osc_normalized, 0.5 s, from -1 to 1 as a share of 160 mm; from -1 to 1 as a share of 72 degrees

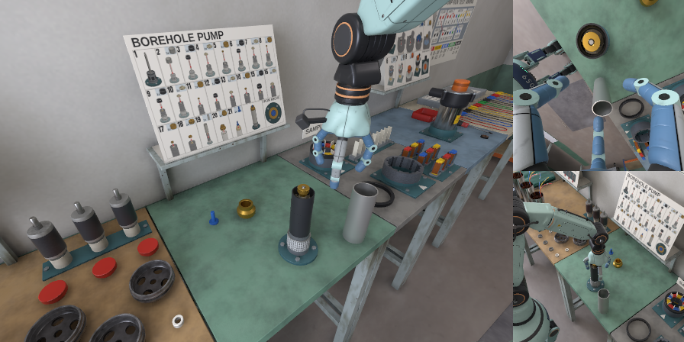R 356 -92 1040, 1 -1 -100, 54 -84 1, 86, tips 0 -56 147, 42 24 147, -41 24 147. Base. Camera 75 308 1336, 70 -46 -55, -57 -82 -3

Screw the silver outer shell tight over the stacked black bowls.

[-0.089, -0.249, -0.084, 0.002, 0.003, 0.677, 0.13, 0.000, 0.056, -0.003, -0.035, -0.021, -0.006, 0.037, -0.021, -0.006, 0.000, 0.000, 0.000]
